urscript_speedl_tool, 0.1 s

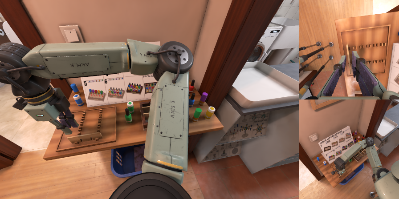R -289 367 236, 1 100 0, -7 0 100, 16. Base. Camera 477, 0 70 72, 100 0 0

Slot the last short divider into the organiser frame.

speedl(in_tool([0.045, -0.016, 0.106, 0.02, 0.03, -0.44]), a=5)
rq_move(221)
set_base([0.000, 0.000, 0.00])
